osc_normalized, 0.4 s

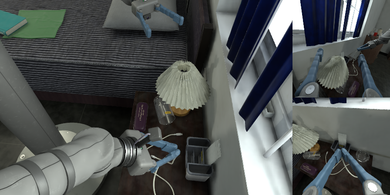R 599 -117 251, 66 42 -62, 54 -84 1, 0. L 513 296 371, 67 -74 -7, -74 -67 -1, 124. Camera 574 -380 814, -12 61 -78, 98 19 0

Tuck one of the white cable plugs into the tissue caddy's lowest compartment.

[0.133, 0.127, 0.450, 0.034, -0.059, -0.167, 0.99, 0.000, 0.000, 0.000, 0.000, 0.000, 0.000, -1.00]
